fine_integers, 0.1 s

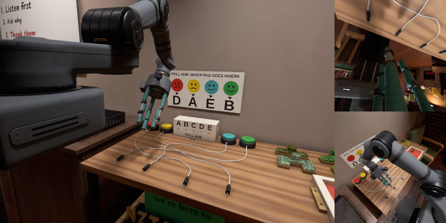R 424 -1 150, -69 -7 -72, 68 -41 -60, 45. Base. Camera -139 -351 356, 88 41 -24, 43 -90 2
42443,-110,14966,-21950,-14597,9349,4550,0,0,0

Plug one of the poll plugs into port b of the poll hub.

42647,3290,12266,-20198,-16414,9038,4553,2,2,0
